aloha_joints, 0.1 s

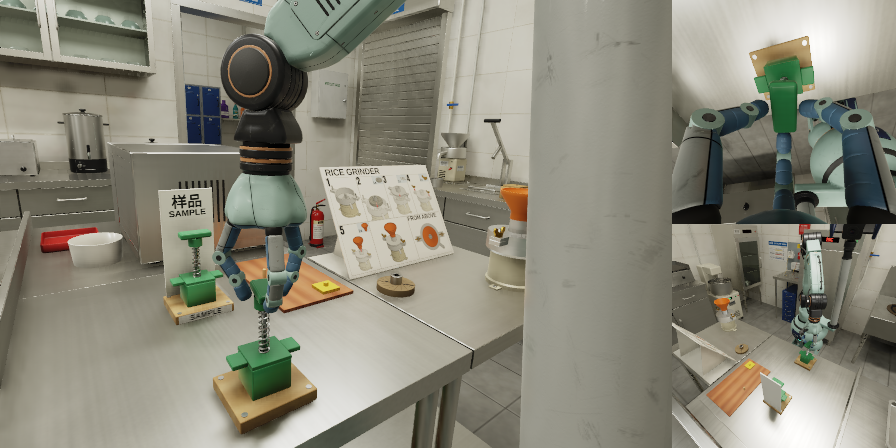R joints -44 4 121 -8 49 171, 264 256 159, -1 1 -100, -54 -84 0, 37, tips 0 -27 146, 23 13 146, -23 13 146. Torso joints 254. Base. Camera -150 365 356, 87 -42 -24, -43 -90 4
[-0.762, 0.068, 2.105, -0.132, 0.861, 2.986, 0.26, 0.000, -0.027, 0.146, 0.023, 0.013, 0.146, -0.023, 0.013, 0.146, 0.254, 0.000, 0.000, 0.000]

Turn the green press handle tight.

[-0.763, 0.061, 2.100, -0.130, 0.872, 2.951, 0.29, 0.000, -0.029, 0.147, 0.025, 0.014, 0.147, -0.024, 0.014, 0.147, 0.254, 0.000, 0.000, 0.000]
